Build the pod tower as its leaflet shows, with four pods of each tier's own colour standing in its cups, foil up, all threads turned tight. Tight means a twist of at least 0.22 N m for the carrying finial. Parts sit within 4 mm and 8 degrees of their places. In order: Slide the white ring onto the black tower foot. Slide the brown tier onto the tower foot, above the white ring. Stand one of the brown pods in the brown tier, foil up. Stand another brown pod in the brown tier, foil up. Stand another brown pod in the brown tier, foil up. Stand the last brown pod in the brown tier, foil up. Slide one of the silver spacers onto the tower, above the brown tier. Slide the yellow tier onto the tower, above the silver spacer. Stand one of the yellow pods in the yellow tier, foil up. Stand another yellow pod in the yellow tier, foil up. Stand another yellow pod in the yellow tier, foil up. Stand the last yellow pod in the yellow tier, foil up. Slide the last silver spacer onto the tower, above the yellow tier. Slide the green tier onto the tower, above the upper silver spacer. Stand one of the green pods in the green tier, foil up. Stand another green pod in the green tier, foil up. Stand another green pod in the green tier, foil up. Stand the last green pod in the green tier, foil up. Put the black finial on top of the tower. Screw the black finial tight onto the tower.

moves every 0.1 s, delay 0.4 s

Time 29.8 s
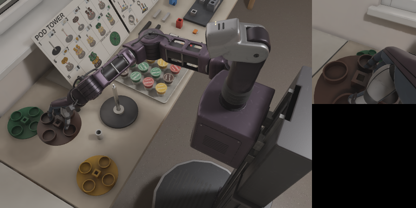C556 R420708372476587456412500547035t512506605i512571605m505537553r492534548l482533544e499671426

R544479533500497499500e545485536
R544480533500497499500
R544483533500496499500
R544487534500496500500
R538500529500497500500
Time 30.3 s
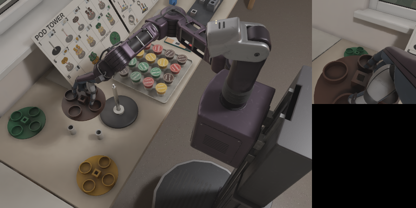C556 R442697390479587455409500542035t512506605i512571605m505537553r491535547l482534543e517665448

R526512520500498499500
R513517509
hold
hold
hold
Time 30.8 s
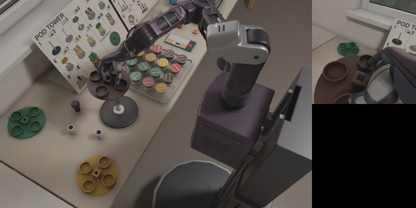C556 R462692406480586454407499538035t512506605i512571605m505537553r491535547l482535543e542661461

hold
hold
hold
R500500498
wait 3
R499500499
R498502498
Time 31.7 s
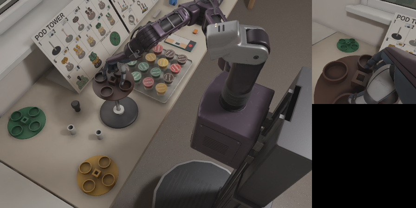C556 R464696407482587454407500537035t512506605i512571605m505537553r491535547l482535543e546664462

R498504498
R500505499
R501505499
R501505499
R500505499
R500504499
R500504499
